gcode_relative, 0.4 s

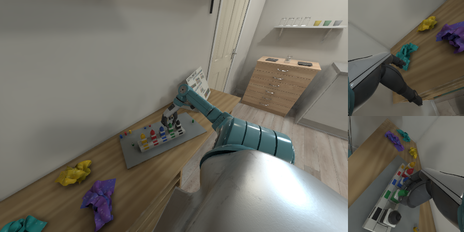R 399 -525 888, 0 -1 -100, 59 81 -1, 19, tips 15 31 124, 24 64 125, 6 65 125. L 374 179 914, -6 0 -100, -100 0 6, 96, tips 15 12 123, 21 -106 124, 4 -106 125. Base. Head -60 38. Camera 114 -75 1370, 39 -68 -61, -87 -50 0

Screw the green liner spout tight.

T1 G91 G1 X-0.3 Y1.0 Z0.3 A0.1 B0.0 C-44.4 S3.1
T1 M100 (thumb) 0.3 6.0 -2.1
T1 M100 (index) -0.2 -2.3 -0.8
T1 M100 (middle) 0.1 -2.2 -1.0
